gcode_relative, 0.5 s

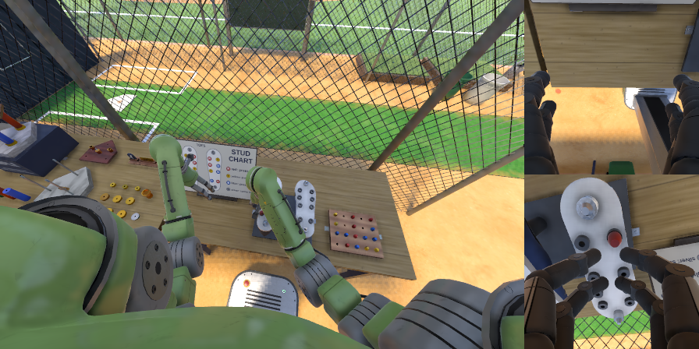R 412 60 227, 14 -2 -99, 16 99 0, 19, tips 18 -18 145, 18 17 145, -18 11 145, -18 -11 145. L 397 352 286, 0 0 -100, 0 -100 0, 126, tips 18 74 147, 18 -74 147, -18 -74 147, -18 74 147. Base. Camera 103 14 914, 56 10 -83, 18 -98 0

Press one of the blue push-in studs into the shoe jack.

T1 G91 G1 X5.4 Y-101.7 Z18.4 A0.0 B0.0 C0.0 S23.7
T1 M100 (index) 0.0 2.0 0.9
T1 M100 (middle) 0.0 2.2 0.4
T1 M100 (ring) 0.0 -2.0 0.3
T2 G91 G1 X-0.1 Y-0.5 Z0.2
